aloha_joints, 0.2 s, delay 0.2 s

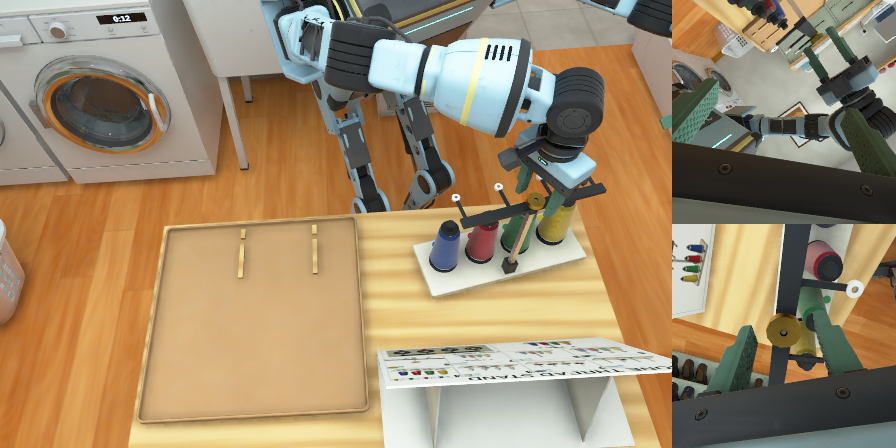R joints 149 9 -117 63 -55 87 128, 599 -80 260, 1 -2 -100, -99 -13 -1, 51. L joints 116 28 -56 41 134 -105 52, 616 184 317, -27 -89 -38, 50 -46 73, 110. Torso joints 380. Base. Camera 950 -582 1008, -52 21 -83, 46 89 -6
[2.025, 0.483, -0.985, 0.719, 2.342, -1.824, 0.907, 1.00, 2.604, 0.158, -2.034, 1.093, -0.968, 1.527, 2.233, 0.47, 0.380, 0.000, 0.000, 0.000]

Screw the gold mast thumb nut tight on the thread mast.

[2.025, 0.484, -0.985, 0.721, 2.342, -1.824, 0.908, 1.00, 2.613, 0.155, -2.029, 1.085, -0.962, 1.541, 2.230, 0.54, 0.380, 0.000, 0.000, 0.000]
